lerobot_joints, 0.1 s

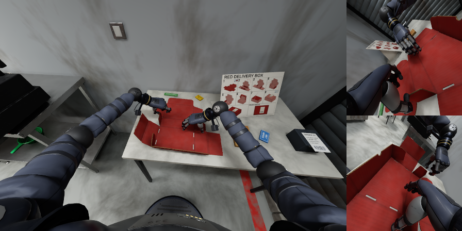R joints 36 23 -36 86 65 -79 -49, 535 -89 56, 1 -1 -100, 16 99 -1, 96, tips 15 -10 124, 21 104 125, 4 104 125, -13 105 122, -28 103 103. L joints 54 28 -55 65 95 -59 -75, 636 104 84, 22 -16 -96, -4 98 -17, 26, tips 17 -19 107, 16 -75 108, 6 -44 74, -10 -40 66, -22 -39 60. Torso joints 737. Base. Camera 130 6 645, 66 4 -75, 6 -100 0
{"right_j1.pos": 35.6, "right_j2.pos": 22.8, "right_j3.pos": -35.5, "right_j4.pos": 85.6, "right_j5.pos": 65.0, "right_j6.pos": -78.8, "right_j7.pos": -49.2, "right_grip.pos": 100, "right_thumb_x.pos": 15.0, "right_thumb_y.pos": -9.9, "right_thumb_z.pos": 123.7, "right_index_x.pos": 21.2, "right_index_y.pos": 103.5, "right_index_z.pos": 124.6, "right_middle_x.pos": 4.2, "right_middle_y.pos": 103.9, "right_middle_z.pos": 125.0, "right_ring_x.pos": -12.6, "right_ring_y.pos": 104.7, "right_ring_z.pos": 121.7, "right_little_x.pos": -28.2, "right_little_y.pos": 103.1, "right_little_z.pos": 102.9, "left_j1.pos": 54.3, "left_j2.pos": 28.0, "left_j3.pos": -55.5, "left_j4.pos": 64.6, "left_j5.pos": 95.3, "left_j6.pos": -59.3, "left_j7.pos": -75.0, "left_grip.pos": 27, "left_thumb_x.pos": 16.6, "left_thumb_y.pos": -18.6, "left_thumb_z.pos": 106.6, "left_index_x.pos": 16.2, "left_index_y.pos": -74.9, "left_index_z.pos": 108.0, "left_middle_x.pos": 6.0, "left_middle_y.pos": -43.7, "left_middle_z.pos": 74.0, "left_ring_x.pos": -10.1, "left_ring_y.pos": -40.1, "left_ring_z.pos": 66.0, "left_little_x.pos": -21.6, "left_little_y.pos": -38.8, "left_little_z.pos": 59.9, "t1.pos": 736.6, "forward.pos": 0.0, "left.pos": 0.0, "turn_left.pos": 0.0}

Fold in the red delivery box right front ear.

{"right_j1.pos": 28.0, "right_j2.pos": 28.2, "right_j3.pos": -30.6, "right_j4.pos": 99.7, "right_j5.pos": 60.6, "right_j6.pos": -75.3, "right_j7.pos": -34.5, "right_grip.pos": 100, "right_thumb_x.pos": 15.0, "right_thumb_y.pos": -11.1, "right_thumb_z.pos": 123.6, "right_index_x.pos": 21.3, "right_index_y.pos": 103.7, "right_index_z.pos": 124.6, "right_middle_x.pos": 4.3, "right_middle_y.pos": 103.7, "right_middle_z.pos": 125.1, "right_ring_x.pos": -12.6, "right_ring_y.pos": 104.7, "right_ring_z.pos": 121.6, "right_little_x.pos": -28.1, "right_little_y.pos": 103.4, "right_little_z.pos": 103.2, "left_j1.pos": 57.2, "left_j2.pos": 29.7, "left_j3.pos": -58.6, "left_j4.pos": 69.3, "left_j5.pos": 94.7, "left_j6.pos": -61.6, "left_j7.pos": -67.9, "left_grip.pos": 45, "left_thumb_x.pos": 15.6, "left_thumb_y.pos": -5.6, "left_thumb_z.pos": 121.6, "left_index_x.pos": 15.2, "left_index_y.pos": -88.8, "left_index_z.pos": 123.9, "left_middle_x.pos": 6.0, "left_middle_y.pos": -43.6, "left_middle_z.pos": 74.0, "left_ring_x.pos": -10.1, "left_ring_y.pos": -40.2, "left_ring_z.pos": 65.9, "left_little_x.pos": -21.4, "left_little_y.pos": -38.7, "left_little_z.pos": 60.0, "t1.pos": 738.8, "forward.pos": -0.1, "left.pos": 0.0, "turn_left.pos": 0.0}
